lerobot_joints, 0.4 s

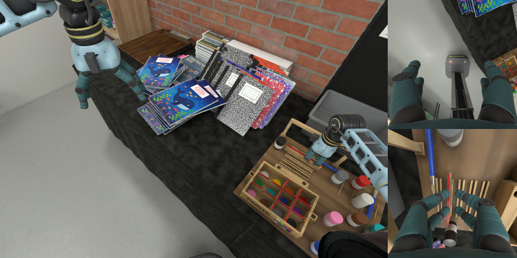R joints -1 52 4 76 -131 79 39, 395 -564 69, 5 -7 -100, -61 79 -9, 8, tips 19 -12 131, 19 12 131, -19 12 131, -19 -12 131. L joints 111 26 -94 82 -72 97 -33, 503 96 426, 0 0 -100, 0 -100 0, 112, tips 19 66 131, 19 -66 131, -19 -66 131, -19 66 131. Torso joints 763. Base. Camera 128 -18 717, 62 -13 -78, -21 -98 0
{"right_j1.pos": -1.1, "right_j2.pos": 51.9, "right_j3.pos": 4.3, "right_j4.pos": 75.6, "right_j5.pos": -130.9, "right_j6.pos": 79.2, "right_j7.pos": 38.9, "right_grip.pos": 8, "right_thumb_x.pos": 18.6, "right_thumb_y.pos": -12.2, "right_thumb_z.pos": 131.3, "right_index_x.pos": 18.6, "right_index_y.pos": 12.4, "right_index_z.pos": 131.0, "right_middle_x.pos": -18.6, "right_middle_y.pos": 11.9, "right_middle_z.pos": 130.6, "right_ring_x.pos": -18.6, "right_ring_y.pos": -12.5, "right_ring_z.pos": 130.8, "left_j1.pos": 110.5, "left_j2.pos": 26.5, "left_j3.pos": -94.0, "left_j4.pos": 82.5, "left_j5.pos": -72.5, "left_j6.pos": 97.5, "left_j7.pos": -33.5, "left_grip.pos": 100, "left_thumb_x.pos": 18.6, "left_thumb_y.pos": 66.1, "left_thumb_z.pos": 131.0, "left_index_x.pos": 18.6, "left_index_y.pos": -66.1, "left_index_z.pos": 131.0, "left_middle_x.pos": -18.6, "left_middle_y.pos": -66.1, "left_middle_z.pos": 131.0, "left_ring_x.pos": -18.6, "left_ring_y.pos": 66.1, "left_ring_z.pos": 131.0, "t1.pos": 762.9, "forward.pos": 0.0, "left.pos": 0.0, "turn_left.pos": 0.0}

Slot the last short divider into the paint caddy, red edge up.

{"right_j1.pos": 0.2, "right_j2.pos": 51.4, "right_j3.pos": 3.9, "right_j4.pos": 73.9, "right_j5.pos": -132.1, "right_j6.pos": 78.5, "right_j7.pos": 41.5, "right_grip.pos": 8, "right_thumb_x.pos": 18.6, "right_thumb_y.pos": -12.2, "right_thumb_z.pos": 131.3, "right_index_x.pos": 18.6, "right_index_y.pos": 12.1, "right_index_z.pos": 131.0, "right_middle_x.pos": -18.6, "right_middle_y.pos": 12.0, "right_middle_z.pos": 130.5, "right_ring_x.pos": -18.6, "right_ring_y.pos": -12.0, "right_ring_z.pos": 130.7, "left_j1.pos": 110.5, "left_j2.pos": 26.5, "left_j3.pos": -94.0, "left_j4.pos": 82.4, "left_j5.pos": -72.5, "left_j6.pos": 97.5, "left_j7.pos": -33.5, "left_grip.pos": 100, "left_thumb_x.pos": 18.6, "left_thumb_y.pos": 66.1, "left_thumb_z.pos": 131.0, "left_index_x.pos": 18.6, "left_index_y.pos": -66.1, "left_index_z.pos": 131.0, "left_middle_x.pos": -18.6, "left_middle_y.pos": -66.1, "left_middle_z.pos": 131.0, "left_ring_x.pos": -18.6, "left_ring_y.pos": 66.1, "left_ring_z.pos": 131.0, "t1.pos": 763.0, "forward.pos": 0.0, "left.pos": -0.1, "turn_left.pos": 0.0}
